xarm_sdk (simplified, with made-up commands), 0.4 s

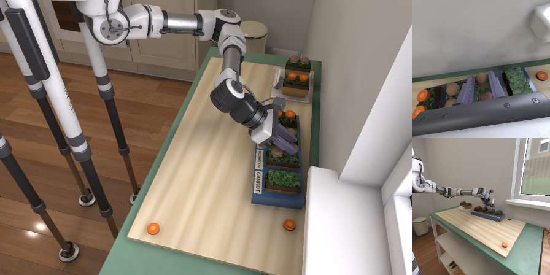R 747 -250 922, 78 -11 -62, -14 -99 0, 30. Base. Camera 547 -846 1545, -3 70 -71, 100 4 0
arm.set_servo_cartesian([746.6, -250.4, 922.2, -179.6, -51.9, -8.2])
arm.set_gripper_position(234)
base.move(0.0, 0.0, 0.0)

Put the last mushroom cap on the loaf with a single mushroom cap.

arm.set_servo_cartesian([747.3, -249.0, 917.6, -180.0, -51.9, -6.9])
arm.set_gripper_position(225)
base.move(0.0, -0.1, 0.0)
